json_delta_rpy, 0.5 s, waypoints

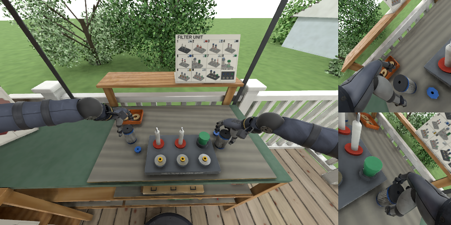R 498 -259 932, 0 1 -100, 87 50 1, 68, tips 15 6 124, 24 88 125, 6 89 125, -10 40 66, -21 39 59. L 501 241 981, 0 -1 -100, -98 17 0, 92, tips 16 7 124, 23 -101 125, 6 -98 125, -10 -40 66, -21 -39 59. Base. Head 3 42. Camera 133 4 1410, 74 4 -67, 5 -100 0

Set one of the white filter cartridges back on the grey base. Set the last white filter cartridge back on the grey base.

{"right": {"position": {"x": 0.2, "y": 0.0, "z": -0.1}, "thumb": {"thumb_x": -0.1, "thumb_y": -0.3, "thumb_z": 0.0}, "index": {"index_x": 0.0, "index_y": -0.2, "index_z": 0.0}, "middle": {"middle_x": 0.0, "middle_y": -0.2, "middle_z": 0.0}, "ring": {"ring_x": -0.1, "ring_y": 0.2, "ring_z": -0.4}, "little": {"little_x": -0.3, "little_y": 0.0, "little_z": -0.6}}, "left": {"position": {"x": 0.2, "y": -0.7, "z": -48.2}, "grip": 0.70, "thumb": {"thumb_x": -0.7, "thumb_y": -17.5, "thumb_z": 0.2}, "index": {"index_x": 0.0, "index_y": 12.9, "index_z": 0.0}, "middle": {"middle_x": 0.0, "middle_y": 10.4, "middle_z": 0.1}, "ring": {"ring_x": -0.1, "ring_y": 0.1, "ring_z": -0.1}, "little": {"little_x": 0.4, "little_y": 0.0, "little_z": -0.2}}}
